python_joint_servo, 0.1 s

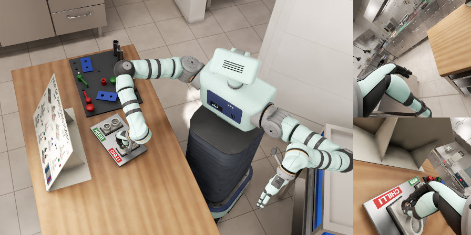R joints 107 62 -98 105 -143 130 -75, 509 -266 62, 0 0 -100, 1 -100 0, 10, tips 12 27 105, 18 50 106, 3 48 105. L joints 11 100 38 118 129 -106 70, 417 375 266, 0 0 -100, -100 0 0, 81, tips 13 10 103, 18 -89 104, 3 -90 105. Torso joints 186. Base. Camera 1137 425 1544, -49 -33 -81, -62 78 6
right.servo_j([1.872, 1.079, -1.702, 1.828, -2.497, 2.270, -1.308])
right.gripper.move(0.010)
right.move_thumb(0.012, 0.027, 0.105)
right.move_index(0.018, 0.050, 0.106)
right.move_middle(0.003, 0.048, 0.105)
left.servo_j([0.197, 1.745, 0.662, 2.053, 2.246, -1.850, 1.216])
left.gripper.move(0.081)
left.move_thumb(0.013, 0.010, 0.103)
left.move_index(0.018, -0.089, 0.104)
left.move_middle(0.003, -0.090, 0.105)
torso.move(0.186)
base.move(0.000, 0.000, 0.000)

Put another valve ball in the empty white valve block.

right.servo_j([1.871, 1.079, -1.702, 1.826, -2.497, 2.268, -1.309])
right.gripper.move(0.013)
right.move_thumb(0.012, 0.025, 0.105)
right.move_index(0.018, 0.052, 0.106)
right.move_middle(0.003, 0.050, 0.105)
left.servo_j([0.198, 1.746, 0.662, 2.053, 2.246, -1.849, 1.215])
